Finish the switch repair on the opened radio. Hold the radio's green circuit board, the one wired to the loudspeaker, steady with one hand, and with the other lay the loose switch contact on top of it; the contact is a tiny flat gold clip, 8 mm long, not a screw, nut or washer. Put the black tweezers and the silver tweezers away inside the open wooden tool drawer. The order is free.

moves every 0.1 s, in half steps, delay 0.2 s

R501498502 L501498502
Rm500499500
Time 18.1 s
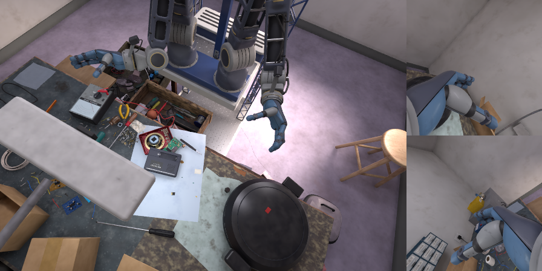C564 R420620363440487421420511559080t513490603i518589604m503590605r489590602e483564433 L546615313426489434435490575080t513510603i518411604m503411605r489410602e548562416

Ri498500500m500484499r500491501
Ri496500500m500463488r500464495
Ri496500500m501453468r502447473
Ri497500500m502465463r502458456
Rm501485474r502482464
Rr501497482
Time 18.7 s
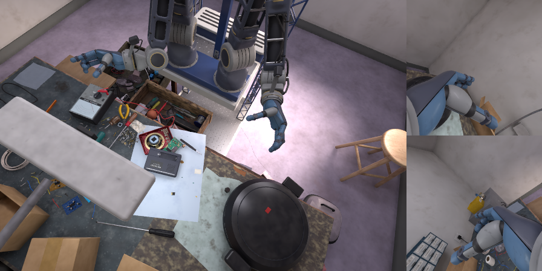C564 R420620363440487421420511559062t513490603i514589604m504540577r491536577e483564433 L546615313426489434435491575080t513510603i518411604m503411605r489410602e548562416

Rm500499495r500499494
Rm500500496r500500496
R501494504 L501494504
R501486504e500488500 L501486504e500488500
R501474502r500500499e499474496 L501474502e501474498
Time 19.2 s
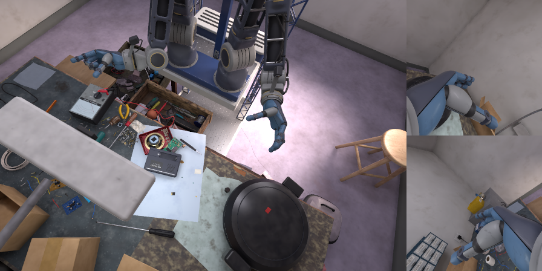C564 R420620363440487421420511559060t513489603i513589604m505536563r491534556e483564434 L546615313426489434435490575080t513510603i518411604m503411605r489410602e548562417

R501464502e499464496 L501464502e501462496
R501456502e501458502 L501456502e500460500
R501446502e503456510 L503446503e496458509
R502446501e503456510 L501446504e496458509
R503454503e501458502 L501454504e499458502
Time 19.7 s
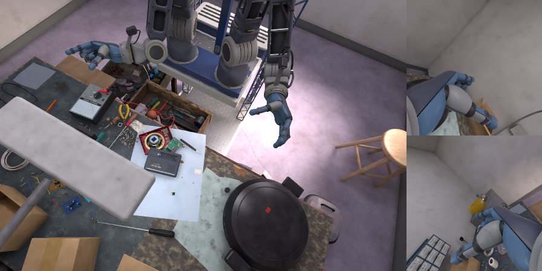C564 R419608363440487421420511559060t513489603i513589604m505537563r491534556e483554434 L546603313426490434435491575080t513510603i518411604m503411605r489410602e547552418

R501458504e499458498 L501458502e501458498
R501458502e499458498 L502458501e501458498
R501458502e499458498 L501456502e499458498
R501456502e500458500 L501456502e500458500
R501456502e500458500 L501456504e500458500
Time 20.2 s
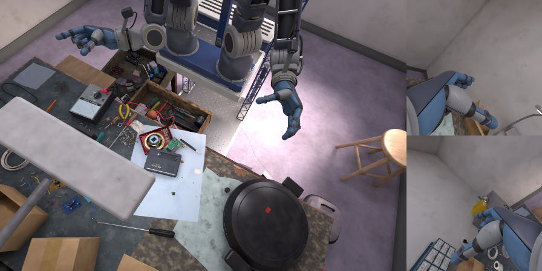C564 R420597363440487421420511559060t513489603i513589604m505537563r491534556e483542435 L546592313426490434435491575080t513510603i518411604m503411605r489410602e547540418

R501458502e500458500 L501458504e502458499
R501456504e500458500 L501456502e500458500
R501458504e500458500 L501458502e499458498
R501456504e500458500 L503456503e500458500
R502456501e500458500 L501456502e500458500
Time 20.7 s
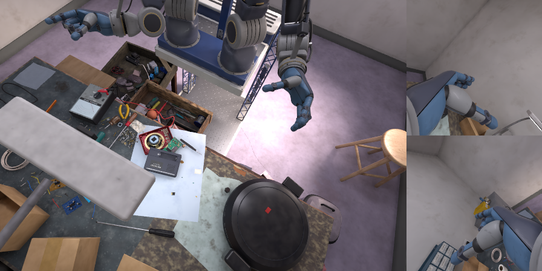C564 R420586363440487421420511559060t513489603i513589604m505537563r491534556e483531435 L546581313426489434435491575080t513510603i518411604m503411605r489410602e547529418

R502456501e500458500 L501456502e500458500
R501462502e498460494 L501462504e503460495
R501472504e496462487 L501472504e504460486
R501484504e497476490 L501484502e503476489
hold
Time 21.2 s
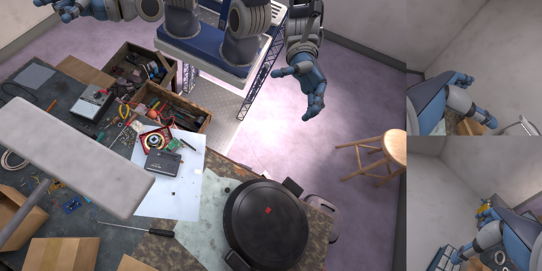C564 R420576363440487421420511559060t513489603i513589604m505537563r491534556e483520434 L546571313426489434435490575080t513510603i518411604m503411605r489410602e547517417

hold
hold
hold
R501496502
R503504497502498501500t500508501i500492501
R507518490510494506500t500511497i500489497
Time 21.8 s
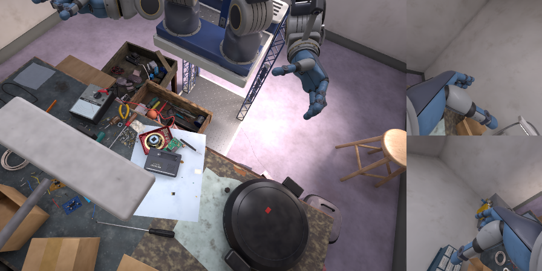C564 R420575363440487421420511559060t513489603i513589604m505537563r491534556e483519433 L546570313426490434435490575080t513510603i518411604m503411605r489410602e548517416

R514536477517490510500t500512494i500486490
R517552464522486512500t500512488i500488487
R519560457527484513500t500512489i500490490
R521566457527484513500t501511493i501490496
R524568460527482515500t501510497i501491499
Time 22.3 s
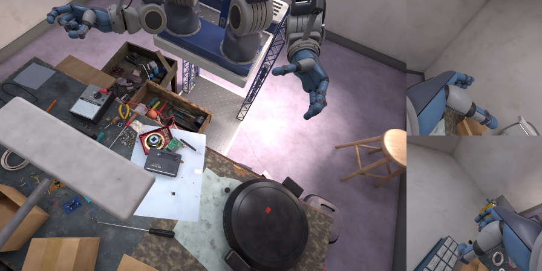C564 R423587354449497414414494551031t513509594i513568592m505537563r491534556e480523420 L546570313426490434435490575080t513510603i518411604m503411605r489410602e548517416

R526568466529482515500t501511499i501488500
R525568470529482515500t501510499i501495500
R525568472527482515500i501495500
R526568474527484515500t500504500i500497500
R526566474529484515500t499496499i500495498m500500499
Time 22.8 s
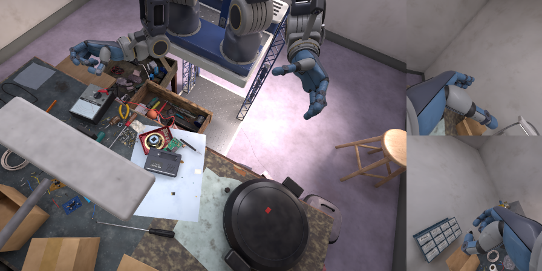C564 R430607344464515408410471531010t514524590i515556592m505536562r491534556e478533401 L546570313426490434435490575080t513510603i518411604m503411605r489410602e548517416

R526566476529482515500t500496500i500498500m501500500
R527566478529482513500t500501500
R526564476527484513500m500500501
R526564476527484515500i500499500
R526564476529482515500t501507497i502492496m500500499r500500499
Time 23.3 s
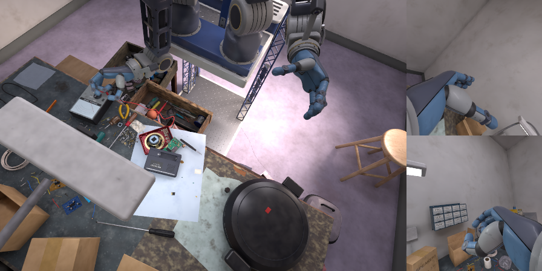C564 R438628336476537410412452504007t514524590i515553592m505536562r491534556e479545388 L546570313426490434435490575080t513510603i518411604m503411605r489410602e548517416

R526564474529482515500t500501500i500501500m500501500r501500500
R525564472529484515500i499502501r500500501
R525564470527484515500i499504502r500500501e522540469
R527564470529482513500
R527566470529482513500
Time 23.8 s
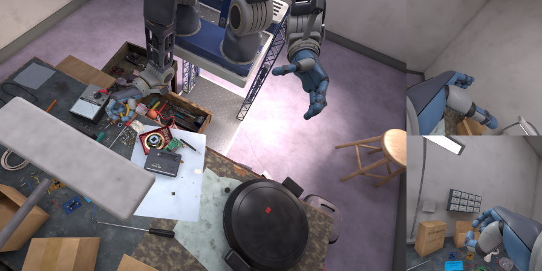C564 R445645329482556419421443479006t514526590i515552592m505537562r492534556e483556378 L546570313426490434435490575080t513510603i518411604m503411605r489410602e548517416

R524564468527484515500
R524564466527484515500
R521562465529484515500
R515560465530486512500
R509556464531492508500
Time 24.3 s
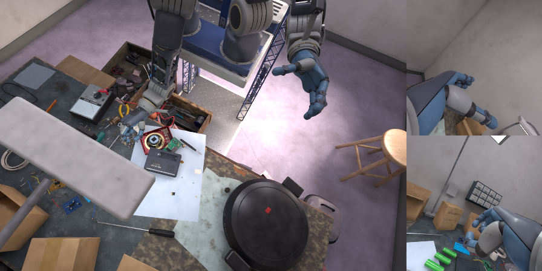C564 R452666319485575436435443449006t514526590i515553592m505537563r492534556e488567372 L546570313426490434435490575080t513510603i518411604m503411605r489410602e548517416

R505554465532502503500
R498550463533510499500
R494548462532512497500
R492546463532514497500
R490546463532514497500
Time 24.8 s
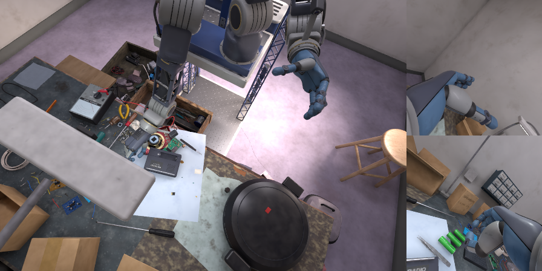C564 R452680310482590459434459437006t514526590i515553592m505537563r492534556e491573369 L546570313426490434435490575080t513510603i518411604m503411605r489410602e548517416

R491538467529510498500
R493528475522508498500
R498518484514506498500
hold
hold
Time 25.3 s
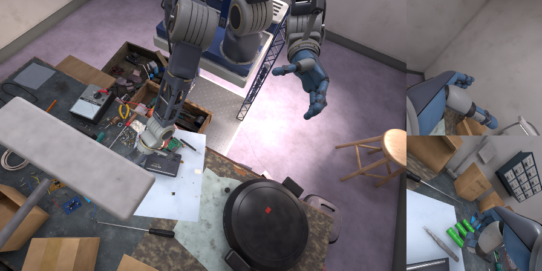C564 R450690302482597484427476436006t514526590i515553592m505537563r492534556e499583366 L546570313426490434435490575080t513510603i518411604m503411605r489410602e547517416

hold
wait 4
R499496504
hold
hold
hold
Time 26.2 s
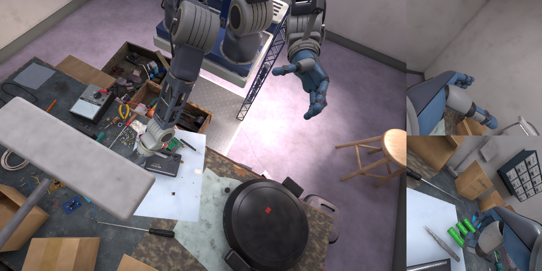C564 R449690302482597484427475436006t514526590i515553592m505537563r492534556e499583366 L546570313426489434435490575080t513510603i518411604m503411605r489410602e548517416

R509510495505500495500e512512499
R516524489510500491500
R520532488511500489500
R520534488511500487500 L501498504
R520536488509500489500e507538494
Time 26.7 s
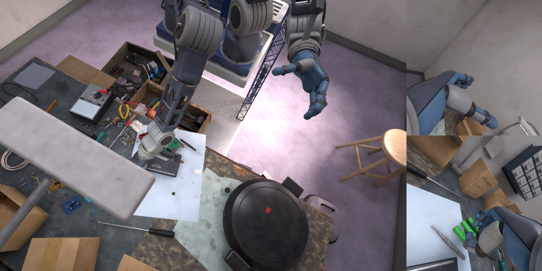C564 R453696300489599490425485435006t514526590i515553592m505537563r492534556e502588366 L546570313426490434435490575080t513510603i518411604m503411605r489410602e548517416

R516542491e490536493
R507544496501500498500e485538492
R502538499
R500528500
R499522502
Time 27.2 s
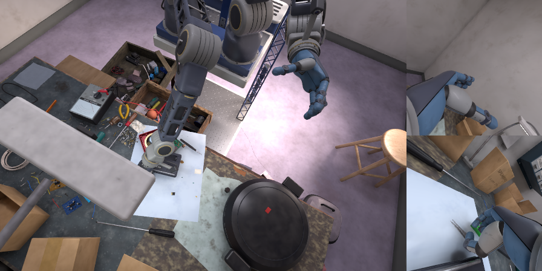C564 R455706298493600494425491434006t514526590i515553592m505537563r492534556e502598364 L546570313426489434435491575080t513510603i518411604m503411605r489410602e547517417

R501514502
R501506502
hold
hold
hold
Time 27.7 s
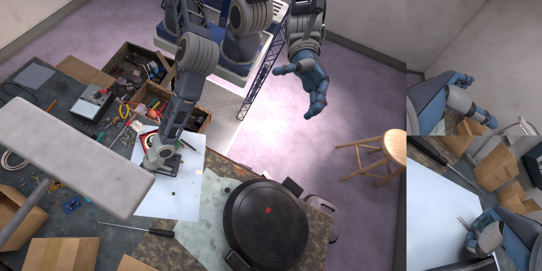C564 R455710298493600494425491434006t514526590i515553592m505537563r492534556e501602364 L546570313426489434435490575080t513510603i518411604m503411605r489410602e548517416

hold
Rt500506500i500495500
hold
Ri500495500
Rt500503500i500495500
Ri501495500
Rt500502500i501495499
Rt501500498i501498498r500500499
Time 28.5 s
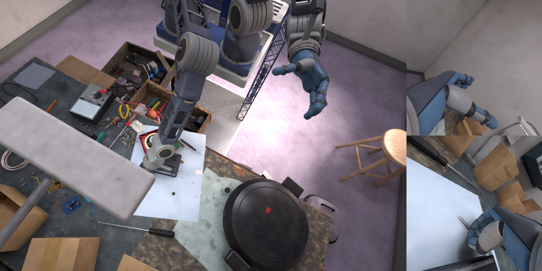C564 R455710298493600494425491434000t514531591i516546593m505537562r492534556e501602364 L546570313426489434435490575080t513510603i518411604m503411605r489410602e548517416

Rt501503497i501496497m500500497r500500497
R501494502
R501484502t500505498r500500497
R501474502t500504498m500500497r500500498
R501466502r500500498
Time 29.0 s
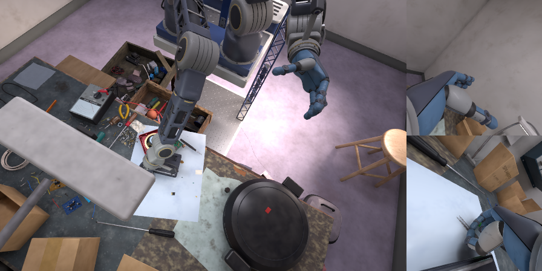C564 R455708298493600494425491434000t515531590i516545592m505537560r492534552e501600364 L546570313426489434435490575080t513510603i518411604m503411605r489410602e548517416

R501458502m500500497r500500498
R499444502
R499438502m500500498r500501498
R501446504
R501460504 L501498502
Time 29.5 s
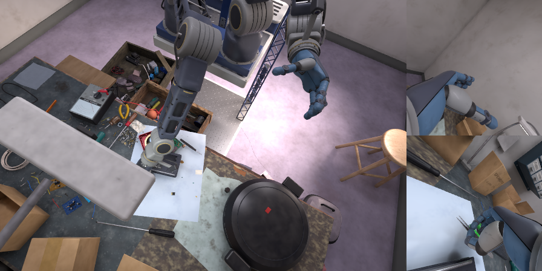C564 R455696298493600494425490434000t515531590i516545592m505537556r492534550e501589365 L546570313426489434435491575080t513510603i518411604m503411605r489410602e548517416

hold
R499494502m500500499r500501499
hold
R501496502
hold
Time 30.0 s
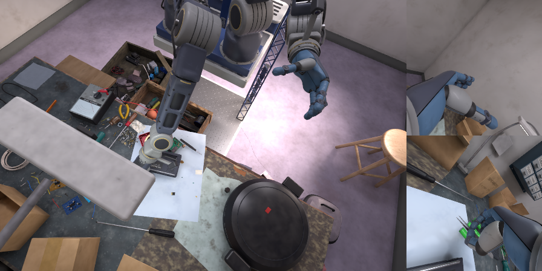C564 R455691298493600494425491434000t515531590i516545592m505537554r492536548e500584366 L546570313426489434435490575080t513510603i518411604m503411605r489410602e548517416

hold
R506496515496498501500e505492503
R511494526494496500500e508482506
R515492531492496500500e494472508
R519490545488496501500e469460509
R530484562480492502500
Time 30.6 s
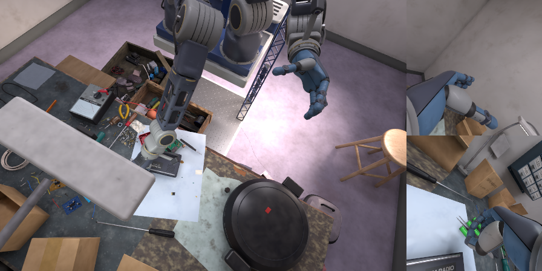C564 R458690304492599489427487433000t515531590i516545592m505537554r492536548e500580367 L546570313426489434435490575080t513510603i518411604m503411605r489410602e548517416

R540480576475488501500
R547480585473486501500
R548482590471486502500
R549484592469488502500
R549490592477488500500
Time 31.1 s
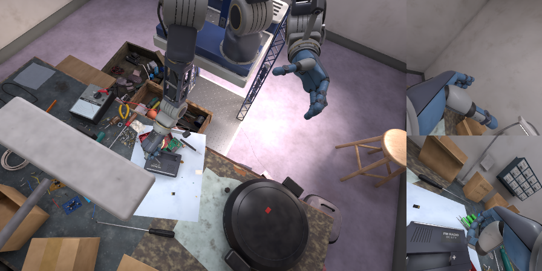C564 R470685325493593464435469431000t515531590i516545592m505537554r492536548e492570370 L546570313426489434435491575080t513510603i518411604m503411605r489410602e548517416

R548498588496486501500
R546506583513486501500
R547514578523488502500
R546520576530488502500
R546522574532488502500
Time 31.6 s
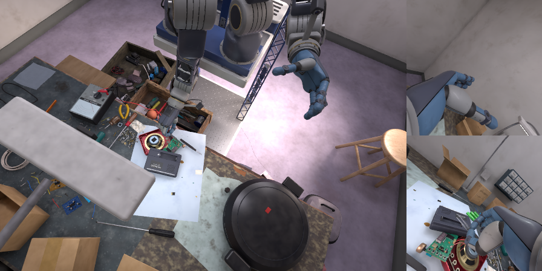C564 R482686345497594466443471423000t515531590i516545592m505537554r492536548e499571371 L546570313426489434435491575080t513510603i518411604m503411605r489410602e548517416

R546524574532488502500
R543528571532488502500
R539536564527490501500
R529548552516492500500
R522558542506496500500
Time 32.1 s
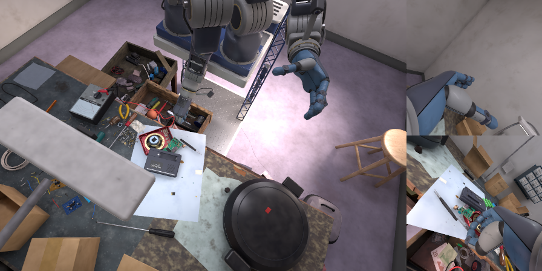C564 R494694365499600494452494412000t515531590i516545592m505537554r492536548e507572372 L546570313426489434435490575080t513510603i518411604m503411605r489410602e548517416

R517566531502498501500
R513570523500498500500
R510572520498498501500
R509572518
R509570518498498501500
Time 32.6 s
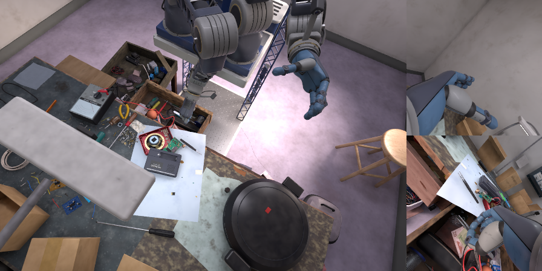C564 R498713373498600496455496411000t515531590i516545592m505537554r492536548e513594367 L546570313426490434435490575080t513510603i518411604m503411605r489410602e548517416

R507564517498498501500
R505556511
R502548506
R501538502t501503499i500495497
R501530502
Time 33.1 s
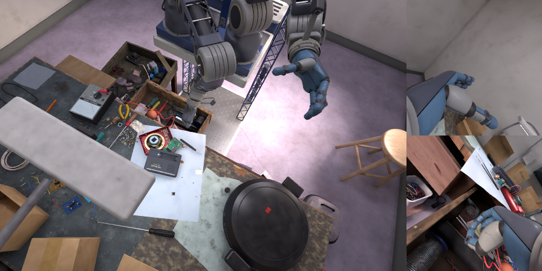C564 R500730376498600495456495410000t515531590i516545592m505537554r492536548e516613367 L546570313426490434435490575080t513510603i518411604m503411605r489410602e548517416

R501524502
R499518502
R499508502
hold
hold
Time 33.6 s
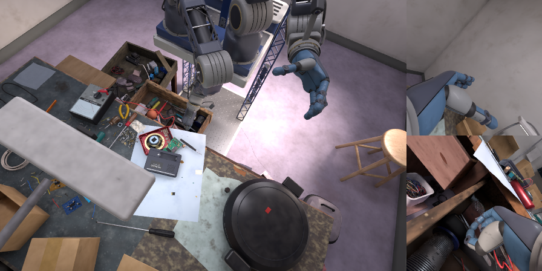C564 R500736376498600495456495410000t516531590i516545592m505537554r492536548e516619368 L546570313426489434435490575080t513510603i518411604m503411605r489410602e548517416

hold
hold
R502498499
hold
hold
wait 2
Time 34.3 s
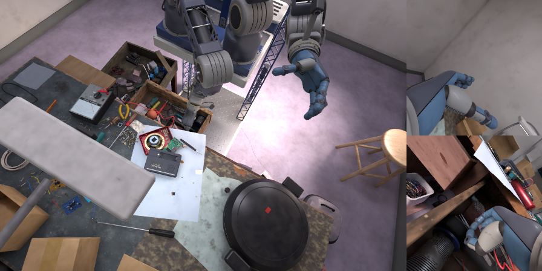C564 R500736376498600495456495410000t516531590i516545592m505537554r492536548e516619368 L546570313426489434435490575080t513510603i518411604m503411605r489410602e548517416

R501496502498496501500
R501494502498492501500
R501494502500484500500
R501498502500478500500
R499502504500482500500
R499504504500486500500
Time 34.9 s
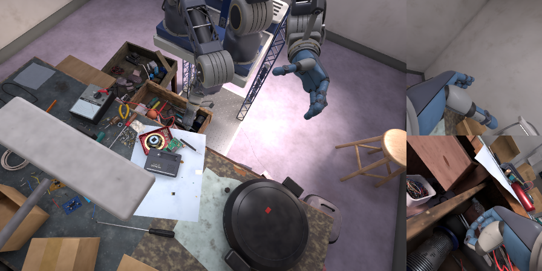C564 R500735376498600495466494406000t516531590i516545592m505537554r492536548e517619368 L546570313426489434435490575080t513510603i518411604m503411605r489410602e548517416

hold
hold
hold
Rt499502499i500498499
Rt501500500i500499500
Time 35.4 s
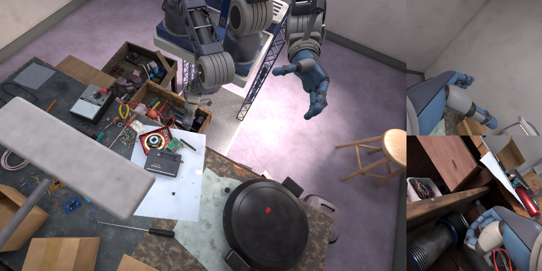C564 R500736376498600495472494404000t516531590i516545592m505537554r492536548e517620369 L546570313426489434435490575080t513510603i518411604m503411605r489410602e548517416

Rt500498500i500502500
Rt500495500i499505500
Rt499493501i499508500m500500502r500499502
Rt499496500m500501503r500499504
Rt499500500m500500505r500499505
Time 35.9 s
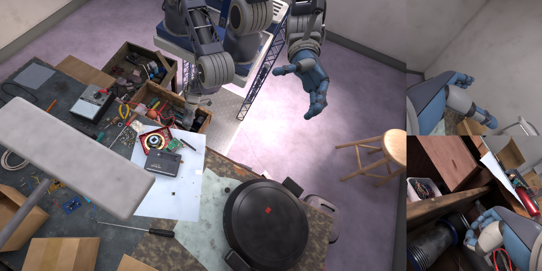C564 R500736376498600495472494404004t515526591i515550592m505537555r492535549e517620369 L546570313426489434435490575080t513510603i518411604m503411605r489410602e548517416

Rm500500505r500499504
R501492502m500499504r500499503
R501480502m500500502
R502470499m500500501r500500501
R500470500m500500501r500500501
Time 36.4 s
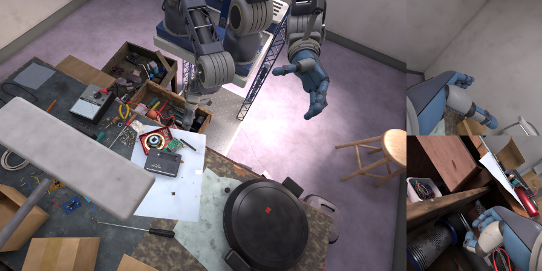C564 R500734376498600495472494404006t515526591i515553592m505537561r492534555e517619368 L546570313426489434435490575080t513510603i518411604m503411605r489410602e548517416

R501478502
R501488502
hold
hold
R500478500t500498500i500501500
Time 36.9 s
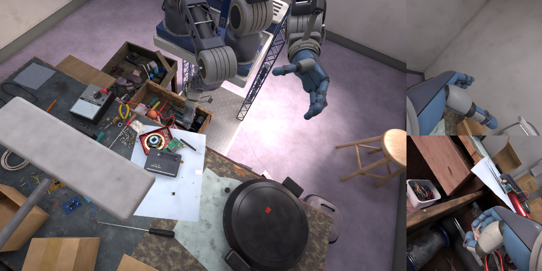C564 R500730376498600495472494404006t515526591i515553592m505537562r492534555e517614368 L546570313426489434435490575080t513510603i518411604m503411605r489410602e548517416

R499456498
R496434493500506500500
R492420486502512499500
R490414480502516499500
R487412477502516499500
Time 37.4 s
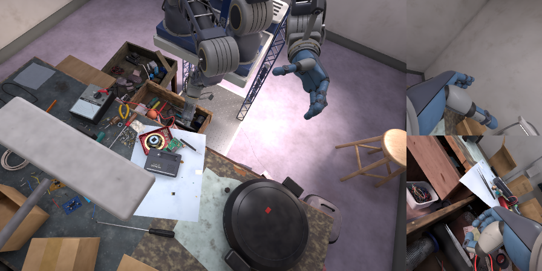C564 R499714374499600496466495406008t514524591i515554592m505537562r492534555e516600367 L546570313426489434435490575080t513510603i518411604m503411605r489410602e548517416

R489412474502516499500
R489416470502516499500
R496434457497516503500
R501456444490516507500
R506480434486514508500
